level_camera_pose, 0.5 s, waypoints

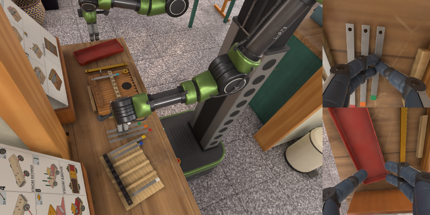R -246 662 871, 1 100 0, 38 0 -93, 28, tips 0 -23 145, 12 22 147, -12 22 147. L -75 790 456, 0 100 0, -38 0 93, 0, tips 0 7 145, 12 -5 147, -12 -6 146. Base. Camera 808, 10 81 58, 99 -12 0
R438665468501600500538500407028t500500500i500500500m500500500 L481697364500600500462500593000t500500500i500500500m500500500 B500500500

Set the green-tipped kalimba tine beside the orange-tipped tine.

R438665468501600500538500407029m500501500 L481697364500600500462500593006t500505501i500495500m500495501
